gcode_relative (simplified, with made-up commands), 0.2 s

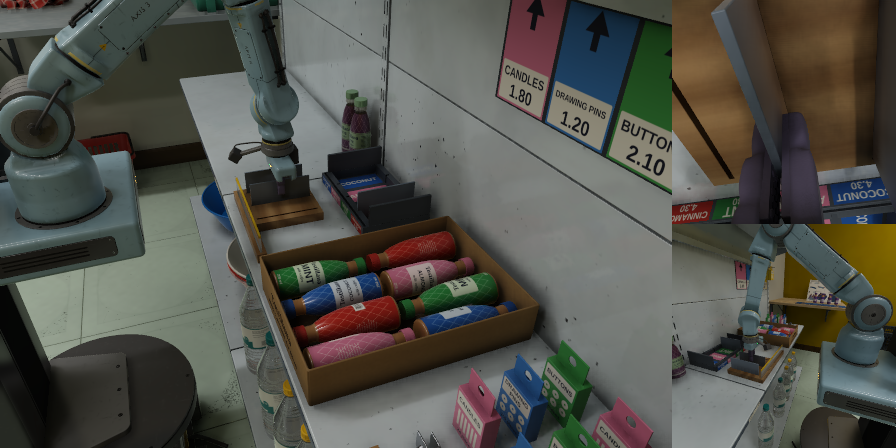R 485 55 54, 0 0 -100, 4 100 0, 3. Camera 232 -979 641, 29 79 -54, 94 -35 -1

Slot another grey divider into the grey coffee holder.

G91 G1 X2.6 Y-0.8 Z19.9 A0.0 B0.0 C0.0 S0.0
